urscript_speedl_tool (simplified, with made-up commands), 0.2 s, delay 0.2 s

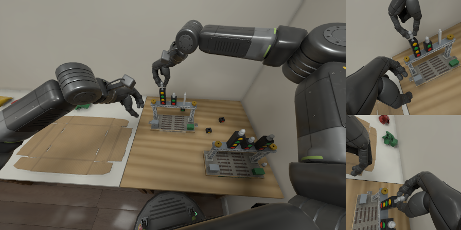R -43 311 448, 0 100 0, -84 0 55, 7, tips 14 35 124, 24 57 126, 6 56 125, -10 42 56, -22 42 51. L -133 345 319, 26 97 -3, -7 -2 -100, 36, tips 15 -21 124, 24 -72 126, 7 -72 125, -10 -40 66, -21 -39 60. Base. Head -11 46. Camera 583, 1 76 65, 100 -1 0

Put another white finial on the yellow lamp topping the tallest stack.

right: speedl(in_tool([0.000, 0.001, 0.003, 0.00, 0.00, 0.00]), a=5)
right: rq_move(255)
right: set_thumb([0.000, 0.000, 0.000])
right: set_index([0.000, 0.000, 0.000])
right: set_middle([0.000, 0.000, 0.000])
right: set_ring([0.000, 0.000, 0.000])
right: set_little([0.000, 0.000, 0.000])
left: speedl(in_tool([0.000, 0.000, 0.000, 0.00, 0.00, 0.00]), a=5)
left: rq_move(159)
left: set_thumb([0.000, 0.000, 0.000])
left: set_index([0.000, 0.000, 0.000])
left: set_middle([0.000, 0.000, 0.000])
left: set_ring([0.000, 0.000, 0.000])
left: set_little([0.000, 0.000, 0.000])
set_base([0.000, 0.000, 0.00])
set_head([0.00, 0.00])
